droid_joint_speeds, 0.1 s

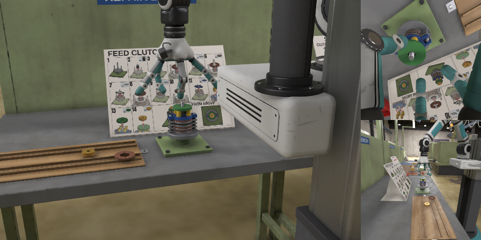R joints -27 26 112 1 41 20, 496 229 173, 0 1 -100, 99 12 0, 69, tips 0 -42 147, 113 -37 129, 24 35 146, -25 34 147, -112 -36 129. Torso joints 755. Base. Camera -495 430 406, 93 -20 -30, -22 -98 -1

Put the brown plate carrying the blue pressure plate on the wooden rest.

[0.08, 0.23, 0.04, -0.01, -0.28, 0.14, 0.56, 0.000, 0.000, 0.000, 0.000, 0.000, 0.000, 0.000, 0.000, 0.000, 0.000, 0.000, 0.000, 0.000, 0.000, 0.000, 0.000, 0.000, 0.000, 0.00]
